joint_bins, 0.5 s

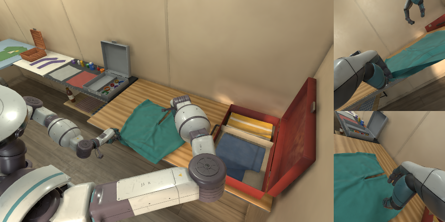R joints 121 54 -101 95 86 -40 9, 836 -227 182, 7 5 -100, 82 56 9, 56, tips 21 20 153, 30 96 155, 6 96 154. L joints 96 48 -114 134 -18 -87 107, 597 95 30, 53 -2 -85, -85 2 -53, 0, tips 10 -59 148, 28 -61 152, 5 -74 156. Torso joints 437. Base. Camera 81 -629 1006, 63 39 -67, 49 -87 -4

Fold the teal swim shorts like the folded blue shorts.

128 128 128 128 128 128 128 120 128 128 128 128 128 128 128 128 128 131 123 126 126 128 137 125 0 128 128 128 128 128 128 128 128 128 128 130 117 139
